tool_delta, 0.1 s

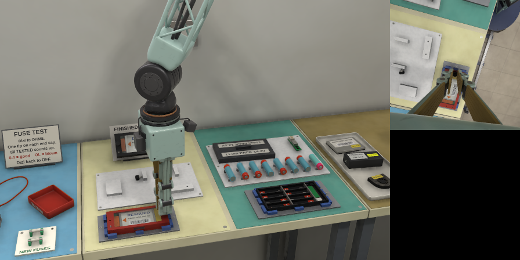R -82 720 949, 0 100 0, 31 0 -95, 13. Base. Camera 768, 0 48 88, 100 1 0

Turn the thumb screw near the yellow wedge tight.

R500500500500500541496 B500500500
